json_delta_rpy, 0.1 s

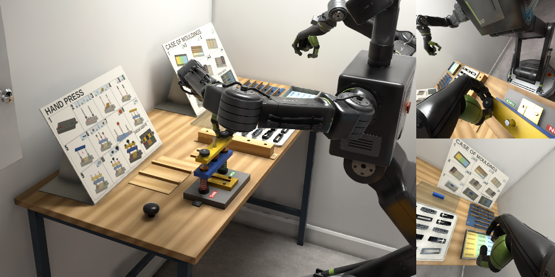R 345 -422 233, 0 0 -100, 94 -34 0, 15, tips 17 26 106, 17 68 108, 7 44 74, -10 40 66, -21 39 60. L 403 177 156, 1 -1 -100, 49 87 0, 22, tips 15 -29 124, 24 -65 125, 6 -66 125, -10 -43 56, -22 -42 51. Base. Camera -175 1501 828, 39 -81 -43, -90 -44 2

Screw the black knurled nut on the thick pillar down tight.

{"right": {"position": {"x": 0.3, "y": -0.4, "z": -0.2}, "grip": 0.15}, "left": {"position": {"x": 0.4, "y": -0.4, "z": 0.0}, "rotation": {"roll": 0.0, "pitch": 0.1, "yaw": -5.3}, "grip": 0.07}}
